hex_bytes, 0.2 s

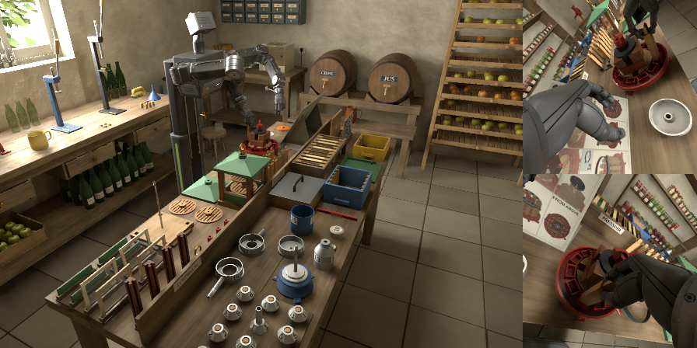R -81 751 2005, 2 100 3, 74 0 -68, 11, tips 12 27 104, 20 50 105, 5 51 104, -9 35 47, -18 35 43. L 91 728 2155, 0 100 0, -3 0 100, 47, tips 12 -9 105, 20 -68 105, 5 -69 106, -8 -34 56, -18 -33 50. Base. Camera 907, -1 47 88, 100 2 0

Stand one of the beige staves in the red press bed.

7FB7FF807800800800FFF80080080080080080080080080080080080080080080080080080080080080069D800800800800800800800800800800800800800800800800800800
